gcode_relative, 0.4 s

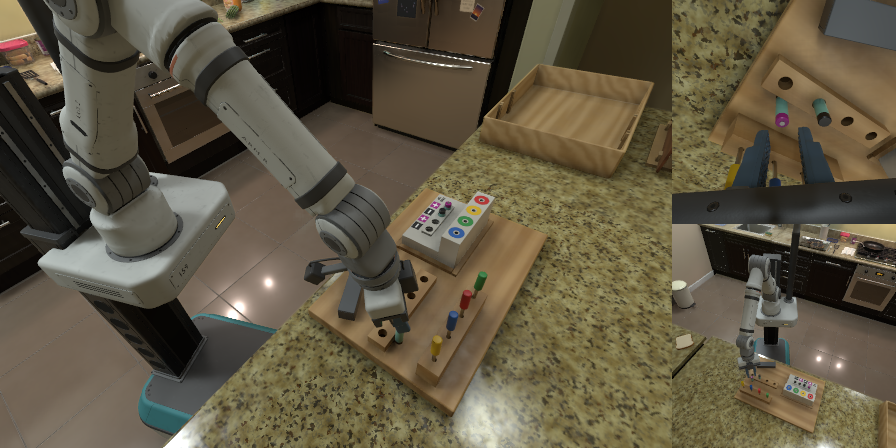R 644 -86 104, 29 9 -95, -30 95 0, 26. Camera 665 -398 601, -25 68 -69, 96 29 -7

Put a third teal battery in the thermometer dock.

G91 G1 X-0.5 Y-1.0 Z-1.5 A-0.4 B-0.1 C-0.4 S26.1
